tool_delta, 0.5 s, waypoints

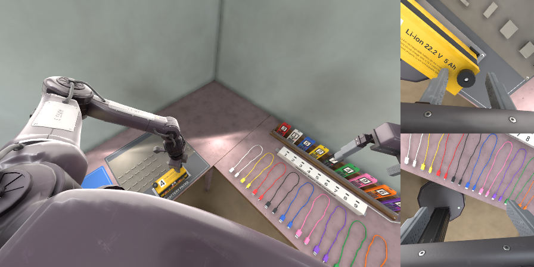R 429 353 156, 0 100 0, 94 0 -34, 110. L -106 705 302, 0 100 0, 21 0 98, 53. Base. Head 20 54. Camera 1608, 0 82 58, 100 0 0

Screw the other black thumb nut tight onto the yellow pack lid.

R499500500500500500500 L499499490500500500507 B500500500
